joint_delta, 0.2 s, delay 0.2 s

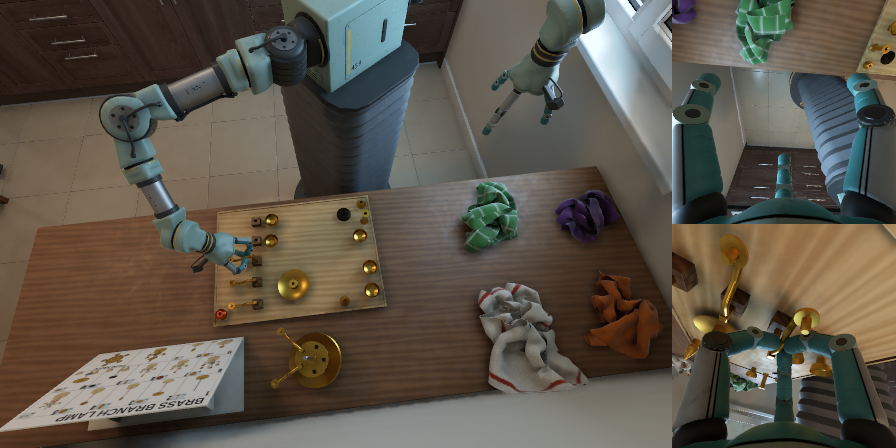R joints 79 107 -124 92 -63 50 -23, 202 -577 61, 25 36 -90, -82 57 0, 5, tips 0 -14 133, 6 5 132, -8 5 132. L joints 110 29 -89 99 -113 121 -60, 471 113 397, 0 0 -100, 0 -100 0, 142, tips 0 82 147, 71 -41 147, -71 -41 147. Torso joints 467. Base. Camera 623 -553 1010, -31 25 -92, 66 75 -2

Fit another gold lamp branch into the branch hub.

R429549669560417586605495t500505496i497495497m502496498
